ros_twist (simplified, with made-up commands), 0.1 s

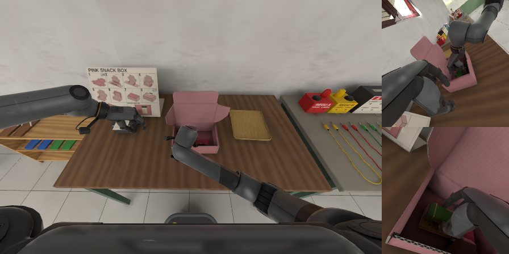R 514 15 820, 0 0 -100, 99 -16 0, 12, tips 16 36 123, 27 84 125, 6 45 65, -13 42 58. L 478 233 975, 7 -20 -98, -33 92 -21, 19, tips 17 -22 124, 26 -71 125, 6 -44 75, -13 -40 67. Base. Head 0 52. Camera 126 0 1426, 62 0 -78, 0 -100 0

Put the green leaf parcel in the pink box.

right_twist: {linear: {x: 0.007, y: -0.008, z: 0.013}, angular: {x: 0.00, y: 0.00, z: 0.00}}
right_gripper: {position: 0.014}
right_thumb: {thumb_x: -0.006, thumb_y: -0.013, thumb_z: 0.000}
right_index: {index_x: 0.000, index_y: 0.013, index_z: 0.000}
right_middle: {middle_x: 0.000, middle_y: 0.000, middle_z: 0.000}
right_ring: {ring_x: 0.000, ring_y: 0.000, ring_z: 0.000}
left_twist: {linear: {x: 0.000, y: 0.000, z: 0.000}, angular: {x: 0.00, y: 0.00, z: 0.00}}
left_gripper: {position: 0.019}
left_thumb: {thumb_x: 0.000, thumb_y: 0.000, thumb_z: 0.000}
left_index: {index_x: 0.000, index_y: 0.000, index_z: 0.000}
left_middle: {middle_x: 0.000, middle_y: 0.000, middle_z: 0.000}
left_ring: {ring_x: 0.000, ring_y: 0.000, ring_z: 0.000}
cmd_vel: {linear: {x: 0.000, y: 0.000}, angular: {z: 0.00}}
head: {pan: 0.00, tilt: 0.00}
